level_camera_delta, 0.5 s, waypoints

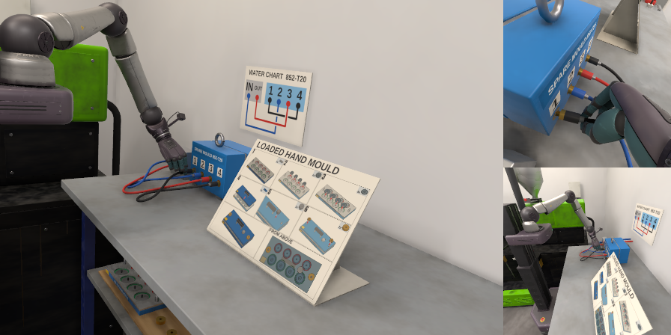R -211 401 1430, 25 92 29, 62 8 -78, 0, tips 11 39 123, 18 54 126, 7 44 67, -9 40 59, -21 40 54. Base. Camera 464, 3 24 97, 99 -11 0

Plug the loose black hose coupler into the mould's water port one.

R508502520500500500500t506523490i504473487m500501496r499502497l500502497 B500500500
